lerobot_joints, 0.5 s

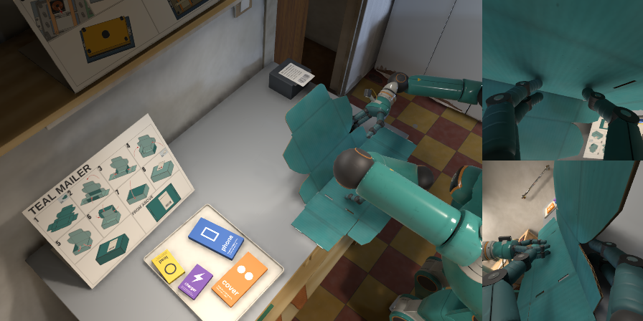R joints 50 52 -36 83 -48 62 -132, 510 -102 911, 1 96 -30, 77 -19 -61, 80, tips 0 -49 145, 12 48 147, -12 48 147. L joints 110 32 -111 130 -138 89 -120, 418 61 863, 68 10 -73, -25 96 -10, 60, tips 0 39 146, 12 -39 147, -12 -38 147. Torso joints 457. Base. Camera 175 858 2008, 41 -45 -80, -75 -66 -1
{"right_j1.pos": 50.3, "right_j2.pos": 51.7, "right_j3.pos": -35.8, "right_j4.pos": 82.7, "right_j5.pos": -48.4, "right_j6.pos": 61.6, "right_j7.pos": -132.0, "right_grip.pos": 63, "right_thumb_x.pos": 0.0, "right_thumb_y.pos": -48.9, "right_thumb_z.pos": 145.4, "right_index_x.pos": 11.5, "right_index_y.pos": 48.1, "right_index_z.pos": 146.6, "right_middle_x.pos": -11.5, "right_middle_y.pos": 47.8, "right_middle_z.pos": 146.9, "left_j1.pos": 110.3, "left_j2.pos": 31.5, "left_j3.pos": -111.4, "left_j4.pos": 129.6, "left_j5.pos": -138.4, "left_j6.pos": 89.3, "left_j7.pos": -119.8, "left_grip.pos": 48, "left_thumb_x.pos": 0.0, "left_thumb_y.pos": 39.0, "left_thumb_z.pos": 145.7, "left_index_x.pos": 11.5, "left_index_y.pos": -38.6, "left_index_z.pos": 147.0, "left_middle_x.pos": -11.5, "left_middle_y.pos": -38.2, "left_middle_z.pos": 146.7, "t1.pos": 456.6, "forward.pos": 0.0, "left.pos": 0.0, "turn_left.pos": 0.0}

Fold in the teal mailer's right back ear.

{"right_j1.pos": 42.3, "right_j2.pos": 59.2, "right_j3.pos": -33.2, "right_j4.pos": 93.9, "right_j5.pos": -48.5, "right_j6.pos": 58.7, "right_j7.pos": -140.9, "right_grip.pos": 63, "right_thumb_x.pos": 0.0, "right_thumb_y.pos": -49.3, "right_thumb_z.pos": 145.4, "right_index_x.pos": 11.5, "right_index_y.pos": 48.1, "right_index_z.pos": 146.5, "right_middle_x.pos": -11.5, "right_middle_y.pos": 47.7, "right_middle_z.pos": 146.5, "left_j1.pos": 109.6, "left_j2.pos": 32.5, "left_j3.pos": -112.0, "left_j4.pos": 129.7, "left_j5.pos": -140.2, "left_j6.pos": 87.9, "left_j7.pos": -119.3, "left_grip.pos": 50, "left_thumb_x.pos": 0.0, "left_thumb_y.pos": 42.1, "left_thumb_z.pos": 146.1, "left_index_x.pos": 11.5, "left_index_y.pos": -38.6, "left_index_z.pos": 146.1, "left_middle_x.pos": -11.5, "left_middle_y.pos": -38.1, "left_middle_z.pos": 146.8, "t1.pos": 454.8, "forward.pos": 0.2, "left.pos": 0.1, "turn_left.pos": 0.0}
